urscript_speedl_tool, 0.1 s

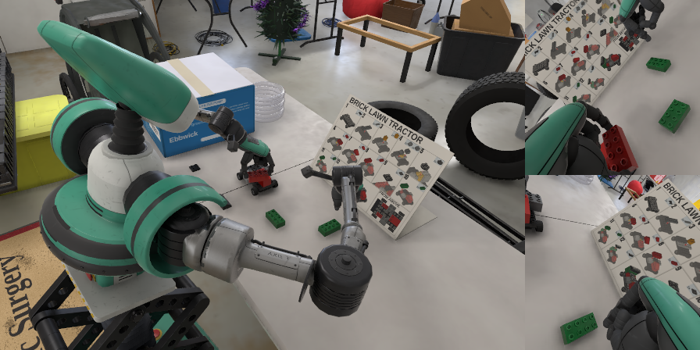R 231 787 858, 0 100 -1, 31 1 95, 0, tips 21 44 80, 17 47 124, 7 44 74, -10 40 66, -22 39 60. L -4 776 998, 0 100 -1, -98 0 -19, 38, tips 15 -11 124, 15 -83 125, 7 -45 63, -10 -43 56, -22 -42 51. Base. Camera 1629, 1 62 79, 100 -1 0

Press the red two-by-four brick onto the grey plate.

speedl(in_tool([0.000, 0.000, 0.000, 0.00, 0.00, 0.00]), a=5) # right
rq_move(255) # right
set_thumb([0.000, 0.000, 0.000]) # right
set_index([0.000, 0.000, 0.000]) # right
set_middle([0.000, 0.000, 0.000]) # right
set_ring([0.000, 0.000, 0.000]) # right
set_little([0.000, 0.000, 0.000]) # right
speedl(in_tool([-0.273, -0.032, 0.006, -0.02, 0.03, -0.72]), a=5) # left
rq_move(194) # left
set_thumb([0.000, 0.000, 0.000]) # left
set_index([0.000, 0.000, 0.000]) # left
set_middle([0.000, 0.000, 0.000]) # left
set_ring([0.000, 0.000, 0.000]) # left
set_little([0.000, 0.000, 0.000]) # left
set_base([0.000, 0.000, 0.00])
